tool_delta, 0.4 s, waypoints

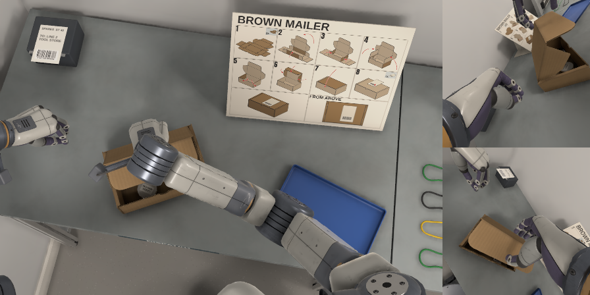R -170 1019 345, 2 100 -9, -31 9 95, 56, tips 15 11 124, 21 83 125, 4 83 125, -13 83 121, -27 85 109. L -389 1086 408, 18 98 11, -82 21 -54, 0, tips 15 -43 124, 24 -50 126, 6 -51 125, -10 -41 60, -21 -40 55. Camera 1245, -1 94 33, 100 1 0

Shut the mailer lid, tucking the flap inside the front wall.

R499506532499499499499t500500500i500500500m500500500r500500500l500500500 L500500500t500497499i499502499m501502500r500500500l500500500
